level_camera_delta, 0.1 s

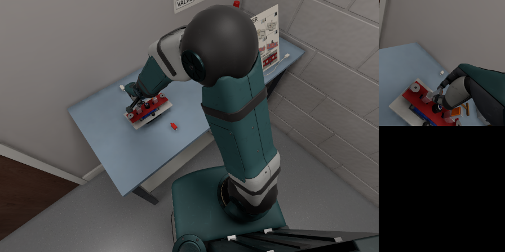R -225 615 461, -6 100 5, -67 -8 74, 6, tips 16 31 124, 16 59 126, 6 45 63. Base. Camera 751, 0 87 49, 100 0 0

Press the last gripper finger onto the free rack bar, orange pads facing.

R500496500500500500494t504535483i507463479m500500500 B500500500
